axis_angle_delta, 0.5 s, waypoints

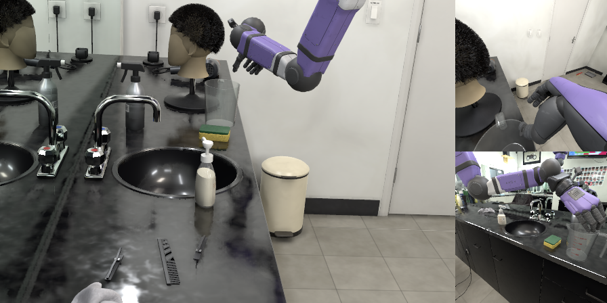R 539 212 199, 41 40 -82, 70 -72 0, 42, tips 15 19 122, 21 76 123, 4 76 123, -12 77 120, -28 79 107. Camera -1613 425 730, 93 -8 -36, -6 -100 6

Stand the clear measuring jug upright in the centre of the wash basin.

position: 0.0 0.0 -2.0; rotation: 0.37 -0.83 0.43 0.1; gripper: 4.2; thumb: 0.0 0.0 0.0; index: 0.0 0.0 0.0; middle: 0.0 0.0 0.0; ring: 0.0 0.0 0.0; little: 0.0 -0.1 0.1
